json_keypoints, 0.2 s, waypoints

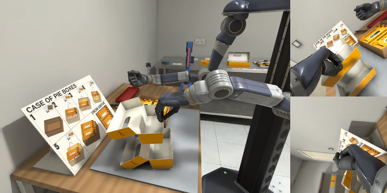R 608 -361 268, 49 72 49, 87 -44 -23, 0, tips 35 65 102, 20 42 64, 6 40 64, -10 37 59, -22 37 55. L 615 -18 186, 19 -27 -94, -62 72 -33, 0, tips 17 -42 123, 22 -55 126, 5 -50 125, -12 -46 121, -27 -49 110. Base. Camera 918 470 514, -39 -84 -39, -90 43 -2
{"right": {"points": [548.9, -446.6, 209.0, 599.3, -356.3, 270.6, 616.6, -365.0, 266.0], "thumb": [34.9, 65.1, 101.9], "index": [20.3, 41.9, 63.6], "middle": [5.6, 40.0, 63.8], "ring": [-10.1, 37.4, 58.5], "little": [-21.7, 37.4, 54.6]}, "left": {"points": [593.0, 14.6, 299.5, 609.3, -10.6, 182.9, 621.7, -24.9, 189.4], "thumb": [16.9, -42.1, 123.0], "index": [21.5, -54.6, 125.8], "middle": [5.4, -50.0, 125.3], "ring": [-12.2, -45.7, 120.7], "little": [-27.3, -49.4, 109.6]}, "base": [0.0, 0.0, 0.000]}

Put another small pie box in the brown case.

{"right": {"points": [548.9, -445.5, 209.1, 599.3, -355.1, 270.6, 616.7, -363.8, 266.0], "thumb": [35.2, 65.4, 101.7], "index": [20.3, 41.8, 63.6], "middle": [5.6, 40.0, 63.7], "ring": [-10.2, 37.5, 58.5], "little": [-21.6, 37.5, 54.9]}, "left": {"points": [562.7, -10.6, 321.4, 582.5, -38.0, 205.9, 593.8, -52.9, 213.1], "thumb": [17.5, -72.3, 106.9], "index": [19.1, -32.5, 115.2], "middle": [5.0, -39.6, 119.4], "ring": [-11.4, -42.5, 119.0], "little": [-27.2, -49.4, 109.5]}, "base": [0.1, 0.0, 0.000]}
